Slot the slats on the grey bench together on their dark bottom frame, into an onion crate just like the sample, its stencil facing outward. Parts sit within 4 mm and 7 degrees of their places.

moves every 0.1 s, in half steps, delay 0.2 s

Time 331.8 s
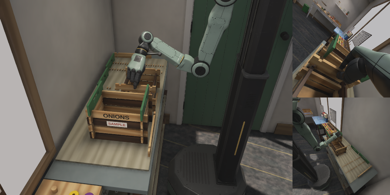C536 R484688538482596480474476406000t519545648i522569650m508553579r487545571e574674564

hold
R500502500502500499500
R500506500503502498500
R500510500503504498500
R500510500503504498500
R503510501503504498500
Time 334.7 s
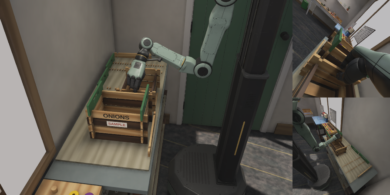C536 R484698538484597484471480406001t518542649i521571650m508553579r487545571e577675563

Rt501498500i500502500m500500502r500501504
Rr500502505
R500498500t501499500m500499509r500503506
Rr500502505
R500496500
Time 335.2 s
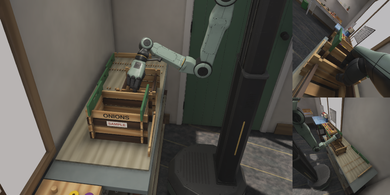C536 R484697538484597484471480406005t519539649i521574650m508552582r487547576e577675563

Rm499501502
Rm499501502
hold
Rm500500501
hold
R500496500
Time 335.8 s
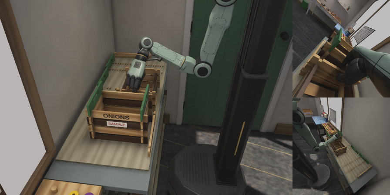C536 R484697538484597484471480406006t519538649i521574650m508552589r487548579e577675563

R500482500
R500466500
R500464500501506502500
R501468502499514503500
R504470502499524503500
R503468505501532504500
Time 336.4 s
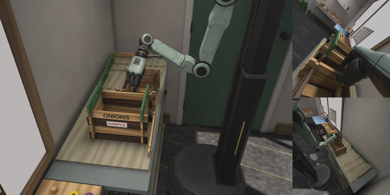C536 R484690538483597485468480407006t519538649i521574650m508552590r487548579e577675563

R504472509502532506500
R504478517500530507500
R504486517501524504500
R503490515502518503500
R501494509
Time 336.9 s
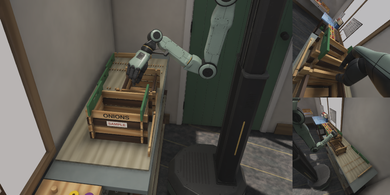C536 R485683541475596491444478420006t519538649i521574650m508552590r487548579e586676561

hold
R500500500500500500500
hold
hold
B493500500
B480500500
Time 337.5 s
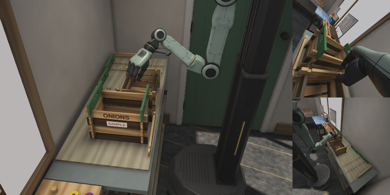C536 R485682543473596494440478423006t519538649i521574650m508552590r487548579e588676561

B467500500
B457500500
B452500500
R503498501 B453500499
B459500499
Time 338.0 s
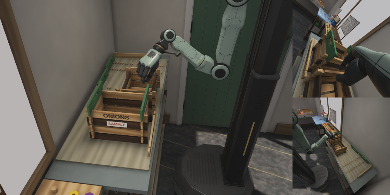C536 R504682540473596494440478423006t519538649i521574650m508552590r487548579e606676559

B469500500
B483500500
hold
hold
hold
